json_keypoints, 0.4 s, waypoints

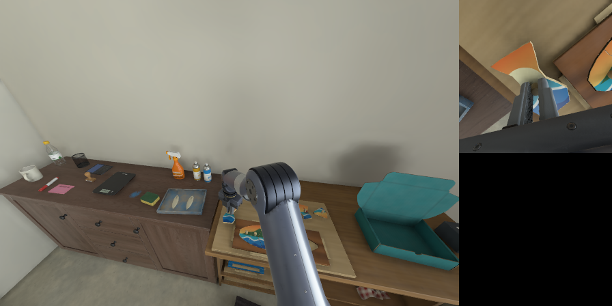R 529 262 74, 0 0 -100, -41 -91 0, 11. Base. Camera 30 172 732, 84 16 -52, 19 -98 0
{"arm": {"points": [529.1, 262.0, 194.3, 534.8, 276.0, 74.3, 522.3, 248.1, 74.3]}, "base": [0.0, 0.0, 0.000]}

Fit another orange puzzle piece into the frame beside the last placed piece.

{"arm": {"points": [493.3, 122.2, 201.0, 496.6, 131.8, 81.0, 488.9, 113.3, 81.0]}, "base": [-0.1, 0.0, 0.000]}
